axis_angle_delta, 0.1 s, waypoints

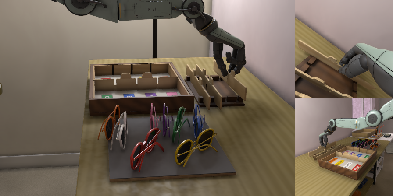R 911 -37 75, 7 -1 -100, 99 -7 7, 1, tips 20 45 149, 32 65 151, 8 66 149, -14 48 74. Base. Camera 426 -1301 467, 15 93 -35, 99 -16 0

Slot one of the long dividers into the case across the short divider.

position: -2.2 0.3 5.7; rotation: 0.82 0.23 0.53 0.5; gripper: 0.0; thumb: 0.1 1.1 -0.4; index: -0.2 -0.6 -0.2; middle: 0.0 -0.4 -0.2; ring: 0.0 0.2 -0.5
base: 0.1 0.0 0.0
